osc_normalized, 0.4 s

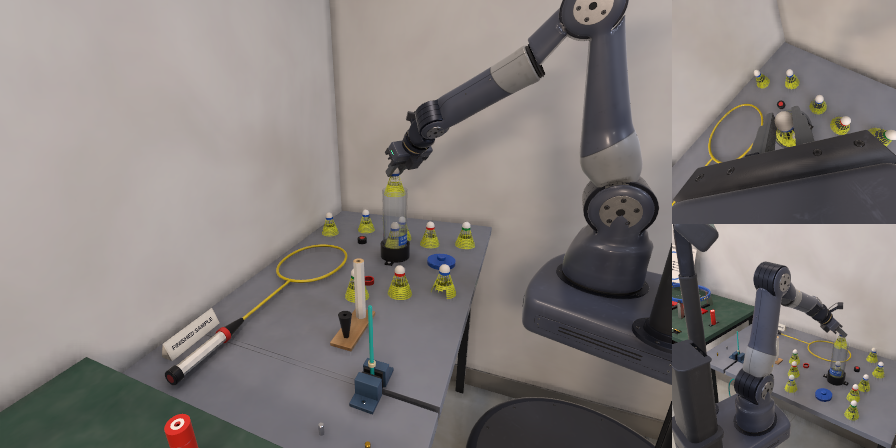R 578 29 273, 68 -28 -68, -37 -93 1, 25. Base. Camera -30 882 526, 66 -66 -36, -72 -69 -6

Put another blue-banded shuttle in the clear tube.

[0.001, 0.001, -0.271, 0.004, 0.014, -0.001, 0.28, 0.000, 0.000, 0.000]
